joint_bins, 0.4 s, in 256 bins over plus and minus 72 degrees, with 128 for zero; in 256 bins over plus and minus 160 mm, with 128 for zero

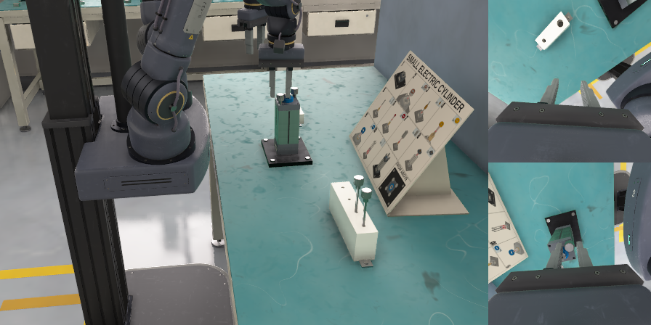R joints -34 29 1 109 -20 56 -32, 366 -20 192, 0 0 -100, -99 16 0, 27. L joints 20 1 19 119 -24 61 -35, 340 273 224, 0 0 -100, -71 -71 0, 43. Torso joints 529. Base. Camera 136 -1270 680, 9 87 -48, 99 -11 -1

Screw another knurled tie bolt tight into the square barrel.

141 129 144 128 119 130 50 63 128 128 128 128 128 128 128 100 128 128 128 128
